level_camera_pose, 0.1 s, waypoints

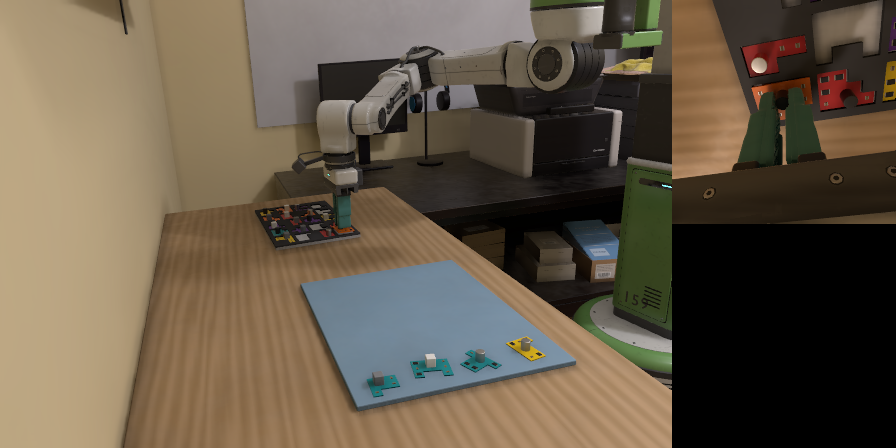R -8 371 1135, 0 100 0, -29 0 96, 11. Base. Camera 404, -2 32 95, 100 6 0
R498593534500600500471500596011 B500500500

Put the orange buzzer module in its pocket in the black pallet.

R498594534499600500471500596021
